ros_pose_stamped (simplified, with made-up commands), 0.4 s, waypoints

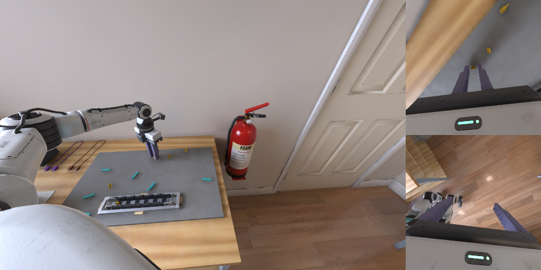R 341 -377 294, 0 0 -100, 0 -100 0, 128. L 460 528 32, 0 0 -100, -5 -100 0, 26. Base. Head 31 37. Camera 144 45 560, 68 42 -60, 52 -85 0
right_pose: {position: {x: 0.3408, y: -0.3775, z: 0.2938}, orientation: {x: -1.000, y: 0.001, z: 0.000, w: 0.000}}
right_gripper: {position: 0.1280}
left_pose: {position: {x: 0.4604, y: 0.5279, z: 0.0315}, orientation: {x: 1.000, y: -0.026, z: 0.000, w: 0.000}}
left_gripper: {position: 0.0260}
base: {forward: 0.0000, left: 0.0000, turn_left: 0.000}
head: {pan: 0.548, tilt: 0.648}

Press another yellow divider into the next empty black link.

right_pose: {position: {x: 0.3407, y: -0.3775, z: 0.2939}, orientation: {x: -1.000, y: 0.001, z: 0.000, w: 0.000}}
left_pose: {position: {x: 0.4603, y: 0.5278, z: 0.0301}, orientation: {x: 1.000, y: -0.029, z: -0.001, w: 0.000}}
left_gripper: {position: 0.0000}
base: {forward: -0.0005, left: 0.0001, turn_left: 0.000}
